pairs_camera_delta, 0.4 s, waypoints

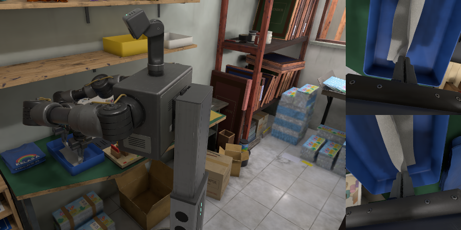R -640 143 1480, -19 79 59, -71 31 -64, 2. L -499 211 1358, -20 78 59, 70 -31 64, 2. Base. Camera 895, 2 -89 -46

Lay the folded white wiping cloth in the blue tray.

R: position x=+18 y=+16 z=+32 rotation rx=-1.6 ry=+0.6 rz=-2.1 grip=-2 | L: position x=+18 y=+17 z=+32 rotation rx=-1.9 ry=+1.0 rz=-2.0 grip=-2 | base forward=+0 left=+0 turn_left=+0.0
